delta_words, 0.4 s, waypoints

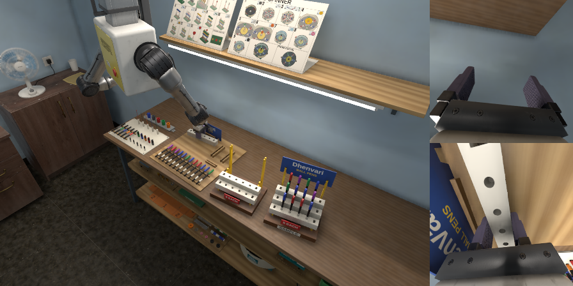R -104 1129 1472, 0 100 0, -56 0 -83, 36. L -396 866 1733, 47 70 54, -75 0 66, 94. Base. Camera 1171, -1 63 78, 100 1 0

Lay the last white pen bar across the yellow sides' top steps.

R left 2 up 47 near 11 close 9 L right 0 B500500500
